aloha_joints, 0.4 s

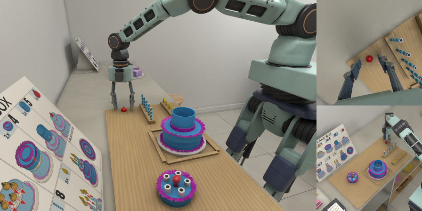R joints 9 74 -35 58 40 59 66, 617 -278 39, 0 0 -100, -94 35 0, 62. Torso joints 427. Base. Camera 708 508 383, -29 -87 -40, -95 31 2
[0.160, 1.286, -0.619, 1.009, 0.704, 1.032, 1.156, 0.45, 0.427, 0.000, 0.000, 0.000]

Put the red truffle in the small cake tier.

[0.162, 1.298, -0.614, 1.004, 0.706, 1.024, 1.157, 0.26, 0.427, 0.000, 0.000, 0.000]
